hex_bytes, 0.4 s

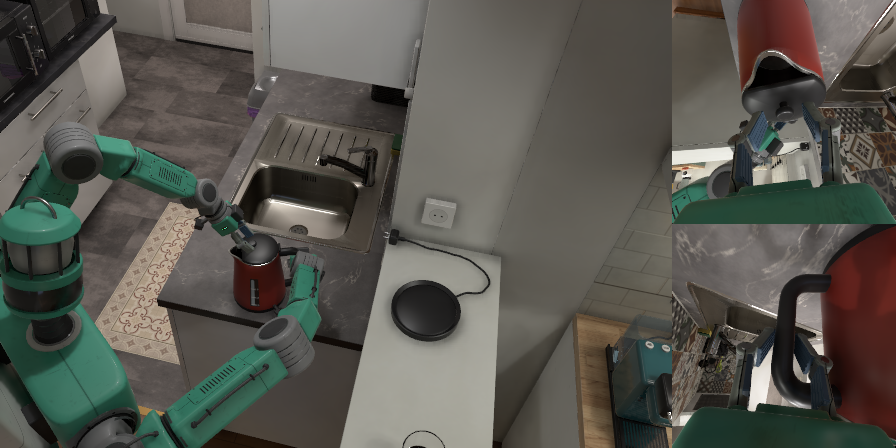R -29 1350 1153, -9 71 70, -99 0 -13, 24. L -173 1246 1132, 53 85 6, -12 0 99, 45. Base. Camera 1480, 4 72 70, 100 -5 0

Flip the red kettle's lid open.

800800800800800800FE37FE7FE8918008008009B9800800800
